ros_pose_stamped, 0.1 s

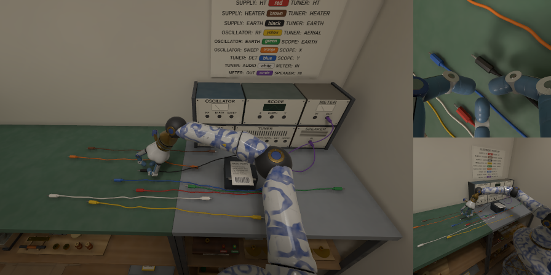R 539 406 42, 2 56 -83, -4 -83 -56, 18, tips 0 -17 133, 15 8 133, -15 9 132. Base. Head 1 39. Camera 26 154 619, 78 2 -63, 2 -100 0
pose: {position: {x: 0.5394, y: 0.4062, z: 0.0423}, orientation: {x: -0.955, y: 0.024, z: -0.003, w: 0.294}}
gripper: {position: 0.0179}
thumb: {thumb_x: 0.0000, thumb_y: -0.0168, thumb_z: 0.1329}
index: {index_x: 0.0147, index_y: 0.0084, index_z: 0.1326}
middle: {middle_x: -0.0147, middle_y: 0.0087, middle_z: 0.1325}
base: {forward: 0.0000, left: 0.0000, turn_left: 0.000}
head: {pan: 0.020, tilt: 0.680}

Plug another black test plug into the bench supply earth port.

pose: {position: {x: 0.5390, y: 0.4086, z: 0.0282}, orientation: {x: -0.956, y: 0.003, z: -0.002, w: 0.293}}
gripper: {position: 0.0178}
thumb: {thumb_x: 0.0000, thumb_y: -0.0168, thumb_z: 0.1330}
index: {index_x: 0.0147, index_y: 0.0083, index_z: 0.1327}
middle: {middle_x: -0.0153, middle_y: 0.0086, middle_z: 0.1322}
base: {forward: 0.0002, left: 0.0000, turn_left: 0.000}
head: {pan: 0.020, tilt: 0.682}
